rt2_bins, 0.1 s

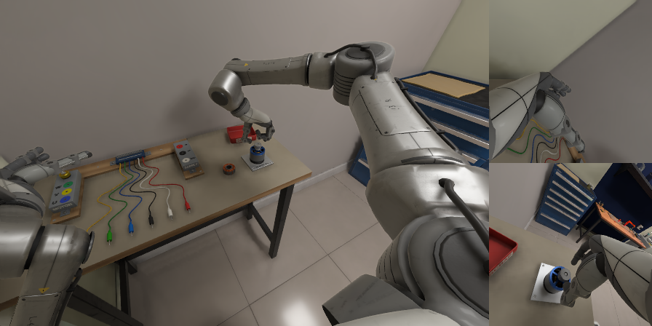R 633 -349 96, 0 0 -100, -28 -96 0, 25, tips 15 22 122, 17 80 124, 7 47 80, -11 43 72. L 616 171 238, 81 -58 -9, -57 -81 15, 104, tips 9 10 133, 25 -112 135, 7 -113 135, -11 -113 131. Base. Head -27 41. Camera 130 -39 510, 67 -34 -66, -45 -89 0

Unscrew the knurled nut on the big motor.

0 128 128 124 128 129 128 201 128 131 128 128 125 127 128 128 128 128 128 127 128 128 128 128 128 128 0 128 128 128 128 128 128 128 128 128 128 128 128 128 128 128 128 128
